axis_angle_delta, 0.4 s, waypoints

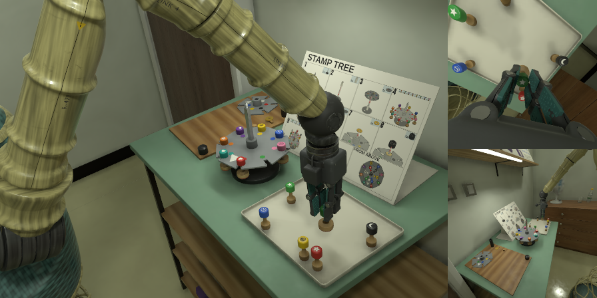R 584 -513 116, 0 0 -100, 8 -100 0, 20. Base. Camera -14 -983 779, 51 67 -54, 73 -67 -15

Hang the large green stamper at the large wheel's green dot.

position: 4.0 13.7 2.4; rotation: 0.31 0.89 0.35 0.2; gripper: 0.0
base: 0.0 0.0 0.0
